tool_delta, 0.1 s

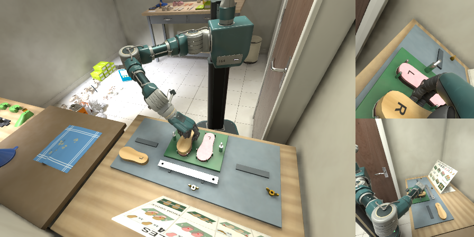R -22 594 487, 3 100 -5, 92 -5 -39, 46, tips 15 14 124, 23 75 126, 7 75 126, -10 41 56, -22 42 51. Base. Camera 647, -8 70 71, 99 12 0

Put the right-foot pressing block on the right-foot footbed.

R500500500500500500507t500495500i500506500m500506500r500501501l500500501 B500500500
